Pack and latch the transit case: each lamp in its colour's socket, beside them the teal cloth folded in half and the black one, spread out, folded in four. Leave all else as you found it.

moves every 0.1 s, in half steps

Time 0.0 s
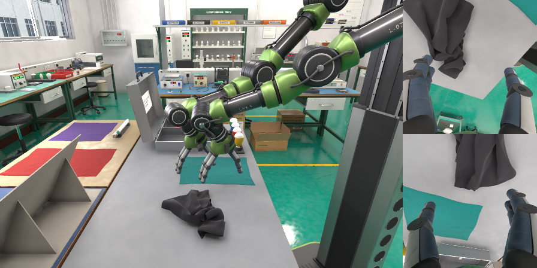C523 R495623460500600500406500465126t500425646i512574647m488574647e555537483 L519617436500600500594500535126t500575645i512426647m488426647e578521417

R504496501t500501500i500499500m500499500 L508496497t500499500i500501500m500501500
R502500506501502502500t500509500i500491500m500491500 L509498482500498500500t500491500i500509500m500509500
R499504517501504502500t500512500i500488500m500488500 L516504459499494503500t500488500i500512500m500512500
R498508526501506504500t500511500i500489500m500489500 L525508435497490503500t500489500i500511500m500511500
R497512530503512508500t500510499i500490499m500490499 L526512412493478504500t500489500i500511500m500511500
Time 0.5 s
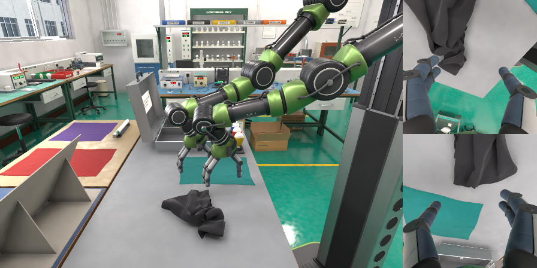C523 R495624463499600500406499467107t500437646i512561647m488561647e555537484 L521618430499600499592501539108t500563646i512438647m488438647e584529414

R499514530504522513500t500511500i500489500m500489500 L517514387486460509500t500489500i500511500m500511500
R504516524504532520500t500511500i500489500m500489500 L505514368480442511500t500489500i500511500m500511500
R510514518505540522500t500512500i500488500m500488500 L494514353477428512500t500489500i500511500m500511500
R516512510506544523500t500511500i500489500m500489500 L487510344477420512500t500489500i500511500m500511500
R518510504506546523500t500504500i500497500m500497500 L485508341477416512500t500489500i500511500m500511500
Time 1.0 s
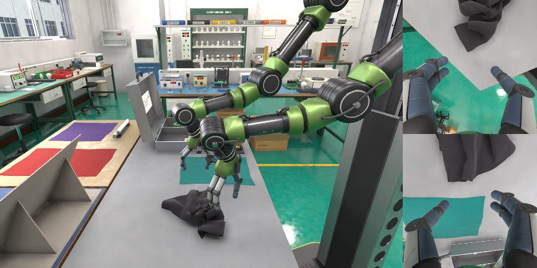C523 R495627467487599506401487490074t500454646i512545647m488545647e563545488 L520621402496599484567514573075t500547646i512455647m488455647e594540402

R524510503503546522500t500515498i500489499m500489499 L494506340478418511500t500499500i500501500m500501500
R528506501502544520500t500503500i500498500m500498500 L500504340480422511500t500491499i500507499m500507499
R529504505501540516500t500514498i500488499m500488499 L516500345482426510500t500496500i500504500m500504500
R528502510501538515500t500496500i500502500m500502500 L535498351484428509500t500491499i500507499m500507499
R528500516501538515500t500496500 L553496360486428509500t500480496i500517498m500517498
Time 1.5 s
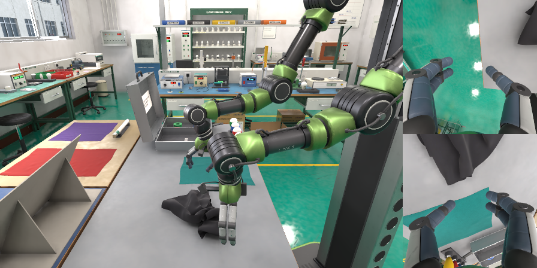C523 R500629468477596513405475518058t500462645i512538646m488538646e576553492 L522622370502596471519528594058t500537645i512463646m488463646e599543390

R532496519500540513500 L566494369488426508500t500501500i500501500m500501500
R534494520497540511500 L575492376488426508500t500505501
R534494520497540511500 L581490383490426508500i500492501m500492501
R536492520497538509500 L588486391492428509500
R540490518497538509500 L593484398492428509500
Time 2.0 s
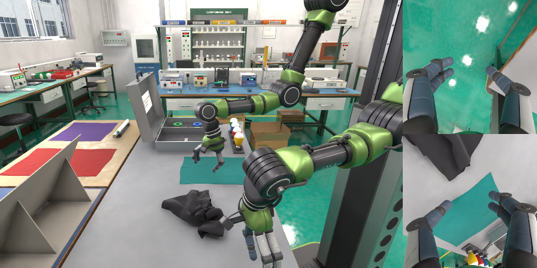C523 R506628472474595519416468544067t500457645i512542646m488542646e587558496 L538620346513594469469533589059t500539646i512462647m488462647e613551384

R542488518496540508500 L598482407494428508500
R544488517496540508500 L600480414494426508500
R545484517496540508500 L603478424497426509500
R549482515494540506500 L606476431497426511500
R552480517493540504500 L607474442497426511500
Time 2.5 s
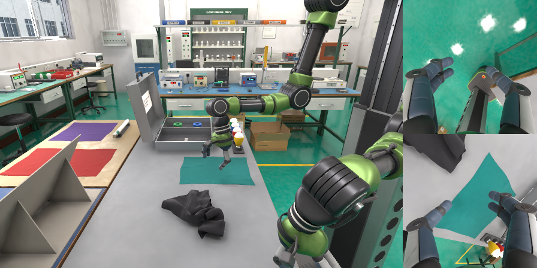C523 R515625475475594523433466566067t500457645i512542646m488542646e598562500 L558616329521595476427531561060t500539646i512462647m488462647e628557383

R552480517491540505500 L609472447497428511500
R553478514491538503500 L608468456500428513500
R556476511490538501500 L608466462501428515500
R558472508490538501500 L606462469501428516500
R559470508490540501500 L606460476501428516500
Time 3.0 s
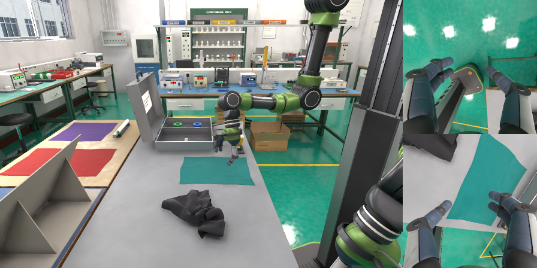C523 R526620478479595523454470584067t500457645i512542646m488542646e611563504 L579610321520597488404522517060t500539646i512462647m488462647e642561388

R559468508489540499500 L604458483502428518500
R561466507487540498500 L602454490502428518500
R563464505487538498500 L597452495502430520500
R564464502486538496500 L595448500503430522500
R564462502486538496500 L592444505502430525500
